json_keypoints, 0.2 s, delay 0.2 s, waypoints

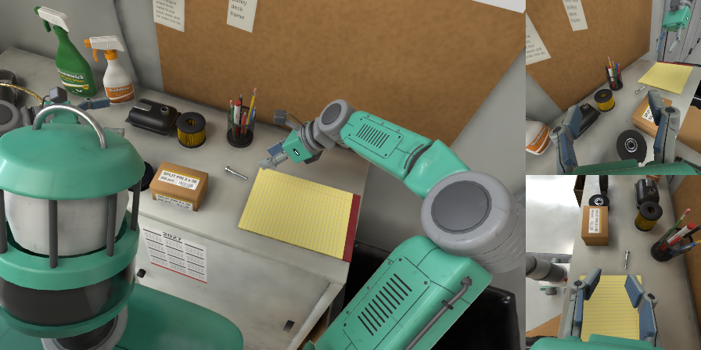R 529 -121 1184, 4 62 -79, 98 -16 -8, 40. L 476 236 1226, 69 -66 -28, -69 -72 2, 95. Base. Camera -45 -204 1863, 60 9 -79, 29 -95 11
{"right": {"points": [524.3, -195.0, 1278.7, 499.4, -116.2, 1186.7, 558.4, -126.0, 1181.9]}, "left": {"points": [392.6, 315.5, 1260.0, 436.1, 194.2, 1227.0, 515.3, 277.5, 1225.3]}, "base": [0.0, 0.0, 0.000]}

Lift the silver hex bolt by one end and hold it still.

{"right": {"points": [565.1, -89.0, 1256.4, 539.7, -40.9, 1145.3, 598.6, -52.0, 1143.2]}, "left": {"points": [386.5, 302.7, 1231.2, 414.9, 190.4, 1165.7, 498.1, 269.8, 1166.6]}, "base": [0.0, 0.8, 0.000]}
